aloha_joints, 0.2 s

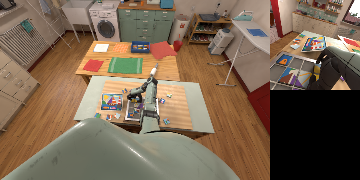R joints -36 30 54 39 -99 -77, 399 390 49, -30 -18 -94, -51 86 0, 29, tips 22 23 129, 22 89 131, 8 54 83, -13 50 75. Torso joints 744. Base. Head 46 55. Camera 80 51 912, 39 41 -82, 72 -69 0
[-0.624, 0.531, 0.945, 0.682, -1.726, -1.345, 0.25, 0.022, 0.023, 0.129, 0.022, 0.089, 0.131, 0.008, 0.054, 0.083, -0.013, 0.050, 0.075, 0.744, 0.000, 0.000, 0.000, 0.804, 0.968]

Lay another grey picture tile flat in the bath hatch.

[-0.659, 0.538, 0.944, 0.720, -1.565, -1.155, 0.25, 0.022, 0.023, 0.129, 0.022, 0.089, 0.131, 0.008, 0.053, 0.089, -0.013, 0.049, 0.079, 0.744, 0.000, 0.000, 0.000, 0.802, 0.968]
